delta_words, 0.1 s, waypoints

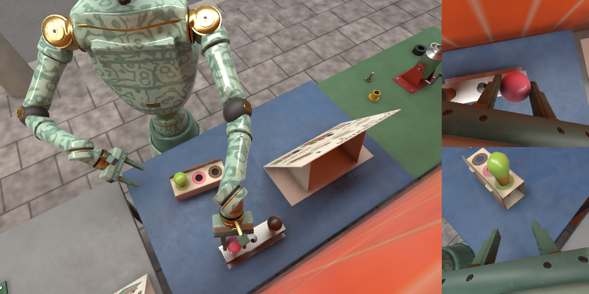R -332 868 397, 67 74 -10, -16 0 -99, 55. L 11 839 151, 4 91 -42, -100 0 -10, 47. Base. Camera 980, -3 86 51, 100 3 0

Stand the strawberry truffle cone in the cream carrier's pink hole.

R down 1 ccw 1 L left 1 up 7 tipaway 0 close 2 B500500500
